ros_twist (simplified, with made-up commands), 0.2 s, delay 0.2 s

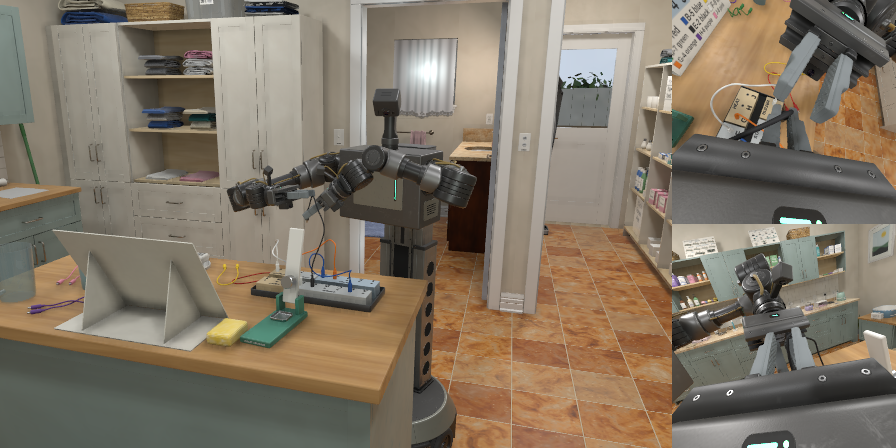R 538 2 305, -5 99 14, 100 5 0, 23. L 539 2 242, 24 -74 -63, -92 -37 9, 10. Base. Camera 1796 1044 631, -78 -58 -25, -60 80 0

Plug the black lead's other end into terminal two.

right_twist: {linear: {x: 0.003, y: -0.002, z: -0.002}, angular: {x: 0.00, y: 0.00, z: 0.00}}
right_gripper: {position: 0.050}
left_twist: {linear: {x: 0.000, y: 0.000, z: 0.000}, angular: {x: 0.00, y: 0.00, z: 0.00}}
left_gripper: {position: 0.000}
cmd_vel: {linear: {x: 0.000, y: 0.000}, angular: {z: 0.00}}
